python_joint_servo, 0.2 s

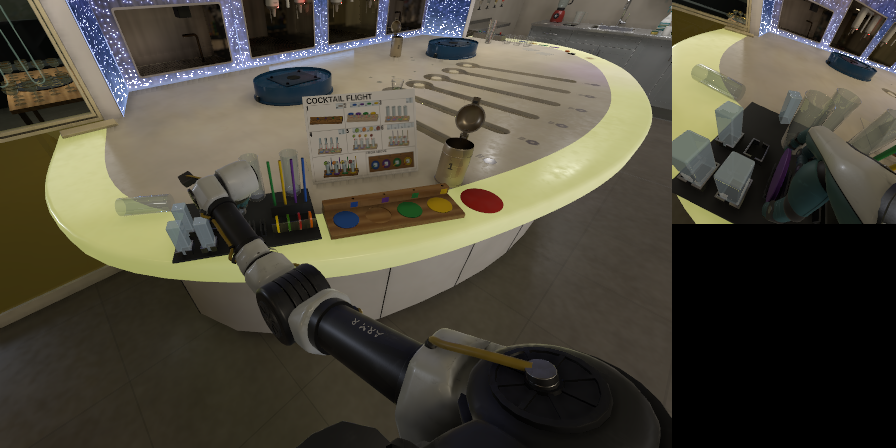R joints 55 -7 49 -7 -63 33, 729 -152 76, 11 28 -95, 93 -37 0, 51, tips 15 1 124, 15 90 125, 6 44 65, -10 41 57, -21 41 52. Torso joints 405. Base. Head -35 41. Camera 67 -52 595, 60 -43 -67, -58 -81 1
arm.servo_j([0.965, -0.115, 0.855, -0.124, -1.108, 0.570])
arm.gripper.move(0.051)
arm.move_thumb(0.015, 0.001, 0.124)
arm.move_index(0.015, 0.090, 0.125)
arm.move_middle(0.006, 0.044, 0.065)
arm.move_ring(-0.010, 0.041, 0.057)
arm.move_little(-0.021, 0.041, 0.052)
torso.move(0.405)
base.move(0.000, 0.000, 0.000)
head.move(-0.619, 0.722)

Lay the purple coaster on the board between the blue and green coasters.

arm.servo_j([0.997, -0.118, 0.911, -0.121, -1.194, 0.563])
arm.gripper.move(0.036)
arm.move_thumb(0.015, 0.012, 0.125)
arm.move_index(0.016, 0.080, 0.126)
arm.move_middle(0.006, 0.045, 0.063)
arm.move_ring(-0.011, 0.042, 0.056)
head.move(-0.617, 0.722)
